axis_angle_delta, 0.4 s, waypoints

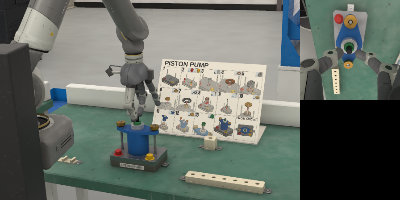R 442 -199 182, 0 -1 -100, 99 -14 0, 25, tips 0 -27 175, 30 111 168, 0 21 176, -30 111 168. Base. Camera -1073 -658 745, 92 25 -31, 25 -97 -4

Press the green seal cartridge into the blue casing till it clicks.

position: 1.9 -0.3 6.5; rotation: 0.37 0.71 -0.60 0.1; gripper: 5.9; thumb: 0.0 -1.7 0.0; index: 0.0 1.3 -1.0; middle: 0.0 1.8 0.1; ring: 0.0 1.4 -1.0
base: 0.0 0.0 0.0
